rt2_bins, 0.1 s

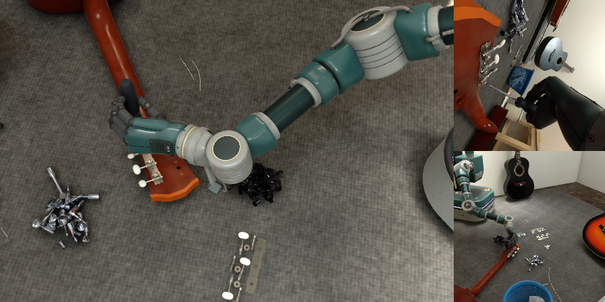R 587 -570 144, -20 -94 -26, 98 -21 1, 18, tips 3 28 123, 21 60 125, 4 63 126, -13 64 123, -27 63 109. Camera 823 -87 1004, -34 -33 -88, -80 60 8

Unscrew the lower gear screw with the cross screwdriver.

0 128 129 128 127 123 151 246 129 127 128 128 128 128 128 128 128 128 128 128 128 128 128
